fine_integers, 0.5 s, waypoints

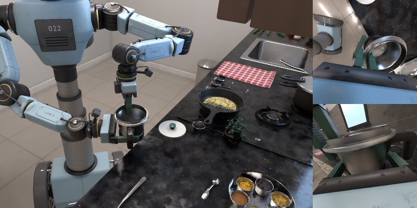R 463 260 960, 18 98 1, 98 -18 -1, 110. L 410 243 1005, 12 0 -99, 99 1 12, 12. Camera 1191 133 1539, -81 22 -54, 24 97 4
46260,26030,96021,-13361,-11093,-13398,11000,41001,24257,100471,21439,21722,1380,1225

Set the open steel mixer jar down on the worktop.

45195,19917,96047,-13365,-11097,-13395,11000,41566,26130,100272,21905,21084,1377,141
